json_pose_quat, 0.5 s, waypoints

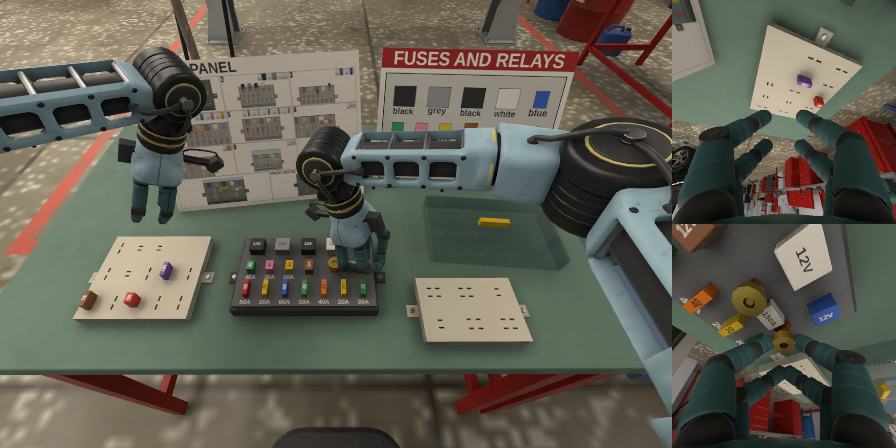R 413 -62 72, -20 -34 -92, 87 -50 0, 16, tips 18 -16 130, 19 16 130, -19 5 126, -19 -4 126. L 467 313 160, -17 47 -87, -94 -35 0, 25, tips 19 20 131, 19 -21 131, -19 -21 131, -19 20 131. Base. Head 0 52. Camera 129 1 543, 62 0 -78, 0 -100 0
{"right": {"position": [0.413, -0.062, 0.072], "rotation": [0.100, 0.847, 0.492, -0.174], "gripper": 0.016, "thumb": [0.018, -0.016, 0.130], "index": [0.019, 0.016, 0.130], "middle": [-0.019, 0.005, 0.126], "ring": [-0.019, -0.004, 0.126]}, "left": {"position": [0.467, 0.313, 0.160], "rotation": [0.147, -0.792, 0.553, 0.212], "gripper": 0.025, "thumb": [0.019, 0.020, 0.131], "index": [0.019, -0.021, 0.131], "middle": [-0.019, -0.021, 0.131], "ring": [-0.019, 0.020, 0.131]}, "base": [0.000, 0.000, 0.000], "head": [-0.001, 0.899]}

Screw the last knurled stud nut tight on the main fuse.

{"right": {"position": [0.407, -0.046, 0.072], "rotation": [-0.018, 0.975, -0.091, -0.200], "gripper": 0.002, "thumb": [0.018, 0.009, 0.118], "index": [0.020, -0.024, 0.100], "middle": [-0.019, -0.021, 0.107], "ring": [-0.019, 0.021, 0.107]}, "left": {"position": [0.468, 0.314, 0.160], "rotation": [0.146, -0.792, 0.553, 0.212], "gripper": 0.024, "thumb": [0.019, 0.020, 0.130], "index": [0.019, -0.020, 0.131]}, "base": [0.000, 0.000, 0.001]}
